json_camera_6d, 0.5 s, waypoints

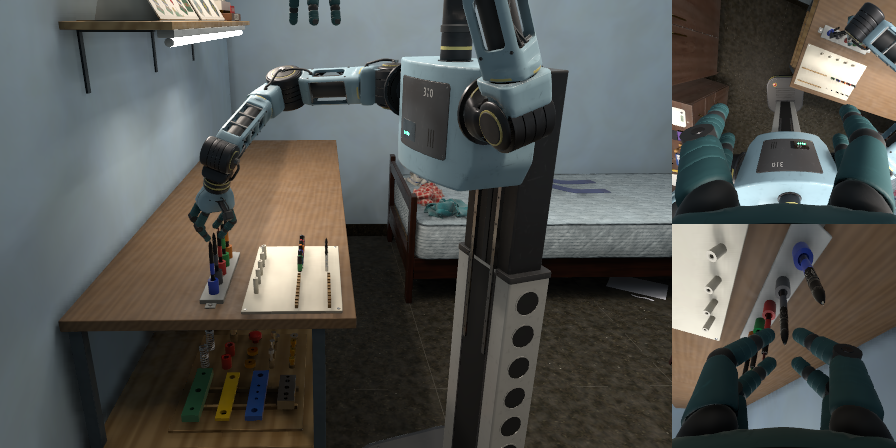R -300 15 1321, -22 74 63, -84 18 -51, 17, tips 18 -17 131, 19 17 131, -19 16 131, -19 -17 131. L -39 -356 941, 0 94 35, -32 -33 89, 112, tips 19 66 131, 19 -66 131, -19 -66 131, -19 66 131. Base. Camera 614, 0 -94 -35
{"right": {"position": [-0.300, 0.015, 1.321], "rotation": [0.487, 0.647, -0.586, -0.844, 0.178, -0.506], "gripper": 0.017, "thumb": [0.018, -0.017, 0.131], "index": [0.019, 0.017, 0.131], "middle": [-0.019, 0.016, 0.131], "ring": [-0.019, -0.017, 0.131]}, "left": {"position": [-0.039, -0.356, 0.941], "rotation": [-0.947, 0.113, -0.301, -0.321, -0.329, 0.888], "gripper": 0.112, "thumb": [0.019, 0.066, 0.131], "index": [0.019, -0.066, 0.131], "middle": [-0.019, -0.066, 0.131], "ring": [-0.019, 0.066, 0.131]}, "base": [0.000, 0.000, 0.000]}

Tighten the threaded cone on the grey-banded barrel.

{"right": {"position": [-0.304, 0.016, 1.316], "rotation": [0.776, 0.541, -0.323, -0.534, 0.292, -0.794], "gripper": 0.017, "thumb": [0.018, -0.017, 0.131], "index": [0.019, 0.017, 0.131], "middle": [-0.019, 0.016, 0.131], "ring": [-0.019, -0.016, 0.131]}, "left": {"position": [-0.039, -0.356, 0.942], "rotation": [-0.947, 0.113, -0.301, -0.321, -0.329, 0.888], "gripper": 0.112, "thumb": [0.019, 0.066, 0.131], "index": [0.019, -0.066, 0.131], "middle": [-0.019, -0.066, 0.131], "ring": [-0.019, 0.066, 0.131]}, "base": [0.000, 0.000, 0.000]}
